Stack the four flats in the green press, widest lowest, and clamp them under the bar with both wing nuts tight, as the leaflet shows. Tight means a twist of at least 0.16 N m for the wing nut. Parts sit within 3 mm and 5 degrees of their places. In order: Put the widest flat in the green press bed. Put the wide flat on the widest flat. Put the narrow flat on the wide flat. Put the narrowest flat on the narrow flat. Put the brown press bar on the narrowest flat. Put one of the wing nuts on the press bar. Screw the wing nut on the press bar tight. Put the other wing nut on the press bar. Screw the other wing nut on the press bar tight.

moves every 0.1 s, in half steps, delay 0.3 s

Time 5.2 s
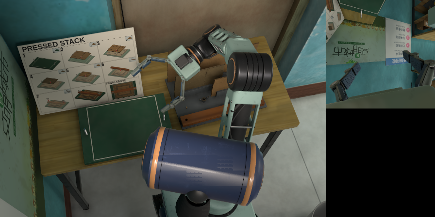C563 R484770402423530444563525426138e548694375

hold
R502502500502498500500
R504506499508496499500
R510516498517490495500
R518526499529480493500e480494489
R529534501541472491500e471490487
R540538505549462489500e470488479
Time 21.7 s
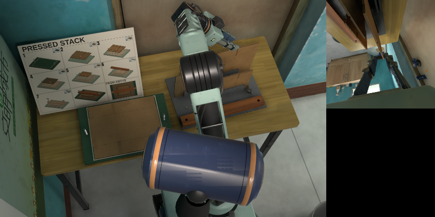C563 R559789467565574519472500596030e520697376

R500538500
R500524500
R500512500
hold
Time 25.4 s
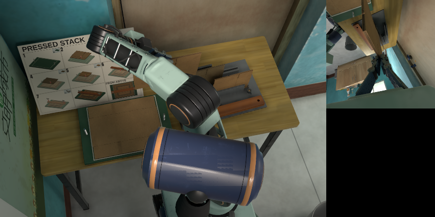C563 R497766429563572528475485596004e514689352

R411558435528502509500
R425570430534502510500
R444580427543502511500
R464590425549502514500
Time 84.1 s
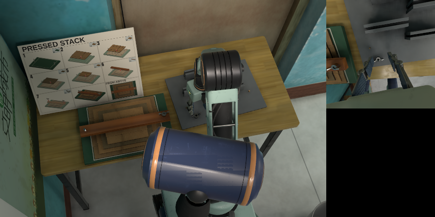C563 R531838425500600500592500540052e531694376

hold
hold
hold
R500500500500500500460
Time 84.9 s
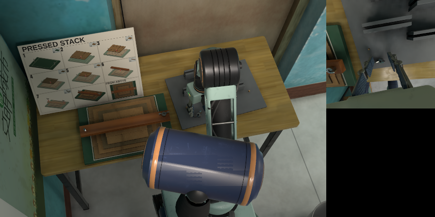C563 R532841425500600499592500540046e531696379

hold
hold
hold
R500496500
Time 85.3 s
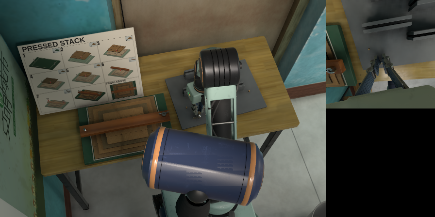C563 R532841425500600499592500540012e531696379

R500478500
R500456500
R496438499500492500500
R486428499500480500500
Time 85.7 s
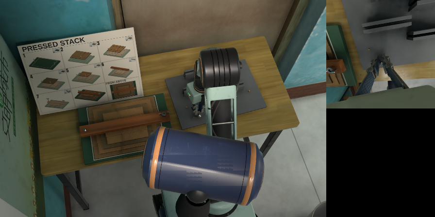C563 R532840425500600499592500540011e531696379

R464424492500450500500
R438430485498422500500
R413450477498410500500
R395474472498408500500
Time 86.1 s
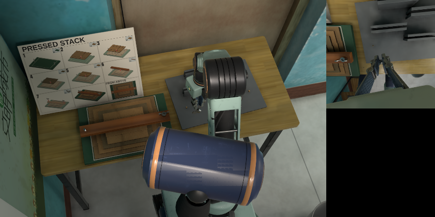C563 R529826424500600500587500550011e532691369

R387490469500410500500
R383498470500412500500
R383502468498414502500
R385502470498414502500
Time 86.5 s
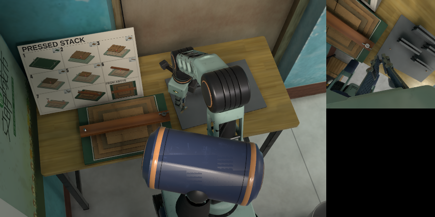C563 R510817419501600500537500593011e532687359

R385500470500414502500
R381500468500414502500
R383500468498416502500
R385500470498414502500
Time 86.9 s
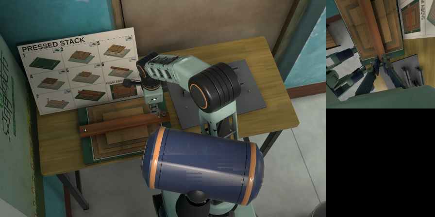C563 R488817413501600500481500598011e526688361

R383500468500414502500
R383502468500414502500e448530526
R385502470500416502500
R391502473500420502500
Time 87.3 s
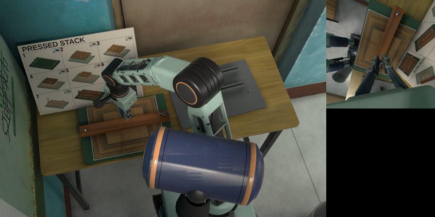C563 R459817406501600500420501560011e518692366

R404508474500430502500
R423516479500444502500
R449516487500462502500
R468512491500476502500
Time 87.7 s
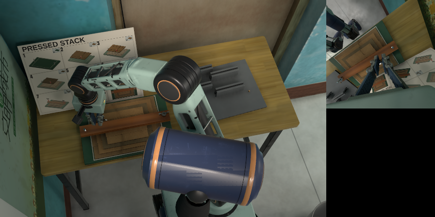C563 R435817399500600500400500502011e506700372

R485508495
R498502498500498500500
R502500502500500500500
hold
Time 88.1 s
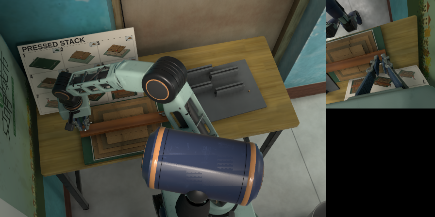C563 R425820396500600500403500477011e499706376

R500500500
hold
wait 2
R504500499501492496500
R508500499502482489500
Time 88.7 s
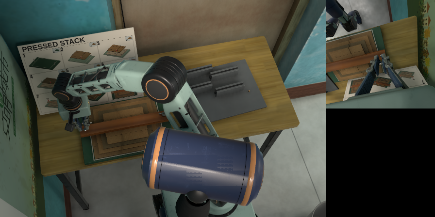C563 R425820396500600500403500477011e498707376

R512502498505470483500
R516504497506462477500
R518504497508458474500
R518502499508458474500
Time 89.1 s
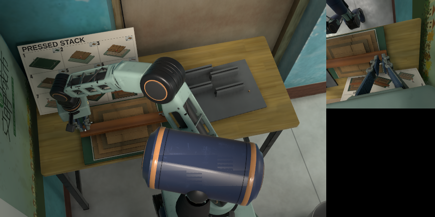C563 R426820396503600501404504471011e497707377

R520502498508456474500
R520502498510456474500
R520504496509456472500
R518504497507456472500
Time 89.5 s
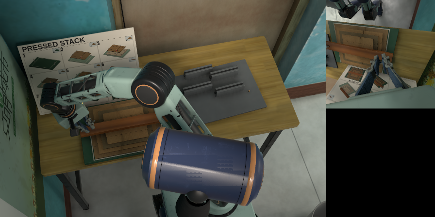C563 R430821396521597511423524441011e492711375

R518502497508456474500
R520502496508456474500
R518502497508458474500
R516502499506460477500
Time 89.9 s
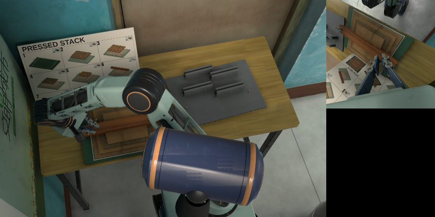C563 R434822395534590526453541422011e486713372

R514504500506464479500
R510506498505472483500
R504514499503476485500
R502518500504480487500
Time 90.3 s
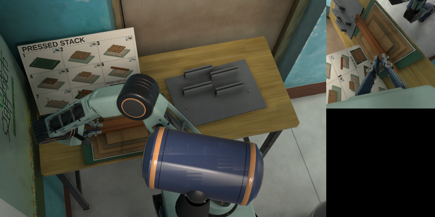C563 R438822395539582542487551415011e482714368

R502518500503484491500
R500514500503488493500
hold
R500502500
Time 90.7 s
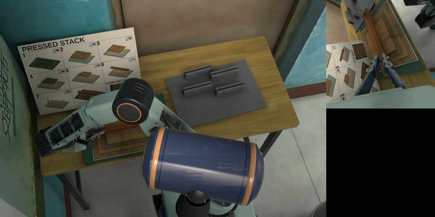C563 R439825395540576552507553416011e479716366

hold
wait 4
R500504500
R500508500
R500510500
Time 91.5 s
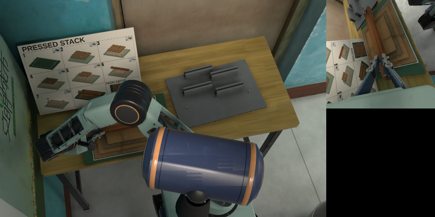C563 R439827395539575554511554417011e478718366

R500508500
R500506500
R500506500
hold
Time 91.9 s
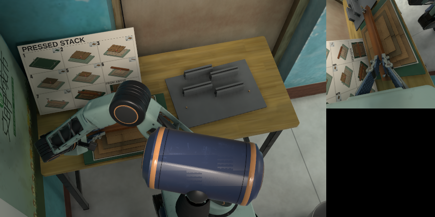C563 R439828395539575554511554417011e477718366

hold
hold
R498500500500500500515
hold
R500500500
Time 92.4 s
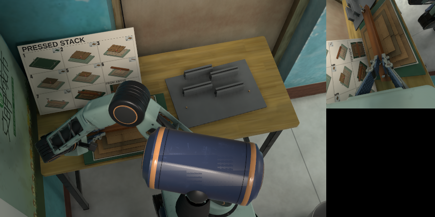C563 R439829395539575554511554417011e477719366

hold
hold
hold
R497492494
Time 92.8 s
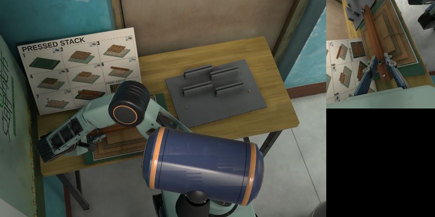C563 R439829395539575554511554417026e477719366

R489478484
R484470478499506504500
R484470480497516509500
R490478492497534519500
R498490502495556529500
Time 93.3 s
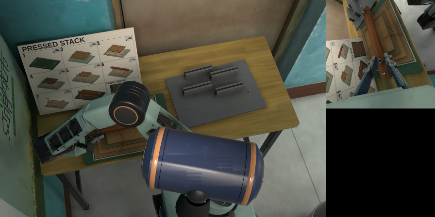C563 R437826393539575554511554417026e477718365

R504496511492568536500
R504498513493572540500
R502498514493574540500
R502498514493574540500
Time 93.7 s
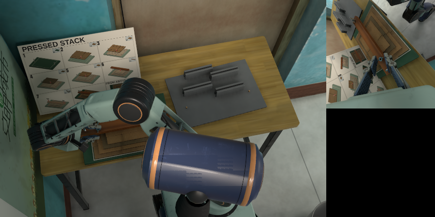C563 R436822391540583539475550417026e480716366

R502498514491574540500
R504496513491574540500
R502496514493568538500
R502496512495556531500
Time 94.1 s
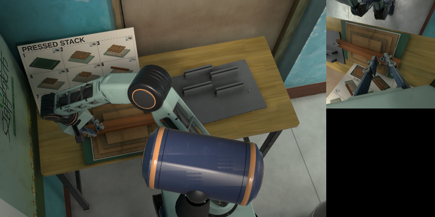C563 R436822394528595515423531444026e490710373

R501498508496542523500
R501500506497528515500
R501500504497516509500
hold
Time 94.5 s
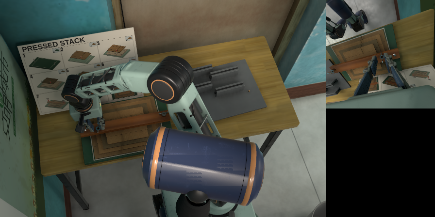C563 R437821397506600502401506486026e502703375

R500500500500502500500
hold
hold
hold
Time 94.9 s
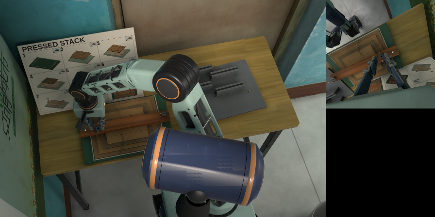C563 R437821398500600500400500496026e505701374

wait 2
R499512506500494500500
R498524511500490502500
R500532510
R501530504500496500500
R500528500
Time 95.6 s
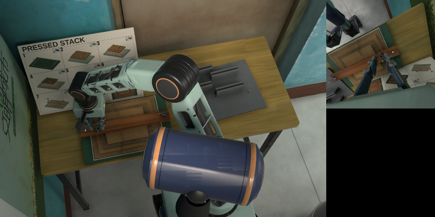C563 R437822398500600500400500495026e505702375

R498520500
R500512500e491502495
hold
hold
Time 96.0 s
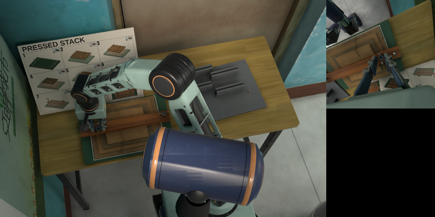C563 R437829399500600500400500491026e503705378

hold
R500500500500500500474
hold
hold
hold
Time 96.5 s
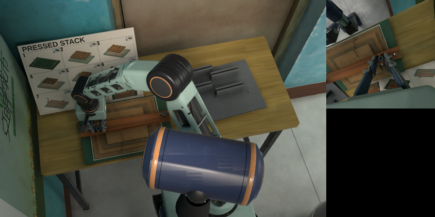C563 R437830399500600500400500491026e502705377

hold
hold
R500496500500502500500
R500478500500508500500
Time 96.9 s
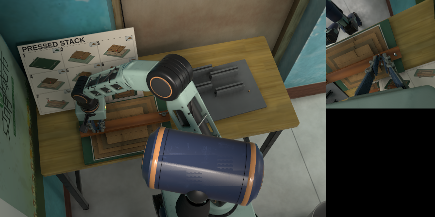C563 R437830399500600500400500491017e502705377

R498460500500520500500
R486464500500546500500
R473480499500570500500
R463492496500584500500
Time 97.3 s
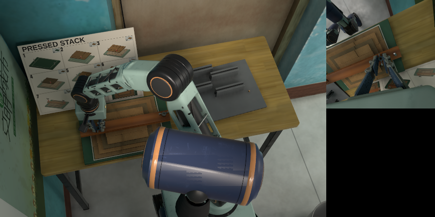C563 R437829399500600500400500493017e502704377

R461496497500588500500
R461498497500592500500
R463500496502592500500
R467498498502580500500
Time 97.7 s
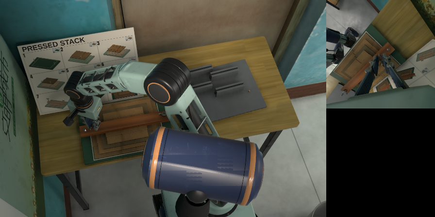C563 R432823399500600500408500539017e499703372

R471498497500568502500
R480498500500548502500
R486498499500532500500
R494500499500516500500
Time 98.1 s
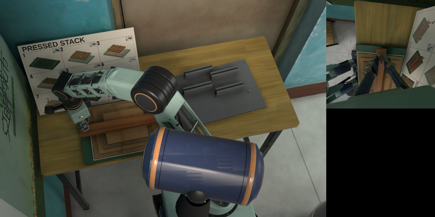C563 R424823398500600500451500587017e492706368

hold
hold
hold
hold
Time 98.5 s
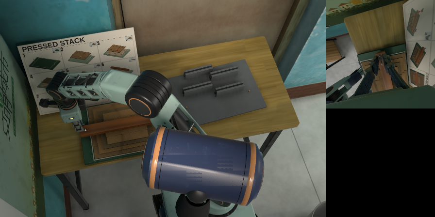C563 R421823398500600500476500597017e489707367

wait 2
R509506503
R517512503
R517514503
R511512502
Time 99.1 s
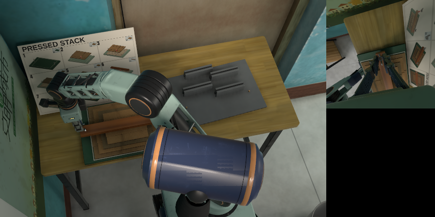C563 R421823398500600500476500597017e489707367

R504510501
R502510500
R502510500
R500510500
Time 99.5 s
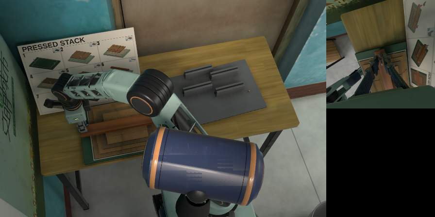C563 R424825399500600500476500597017e490707367

R500510500
R500510500
R500508500
R500506500
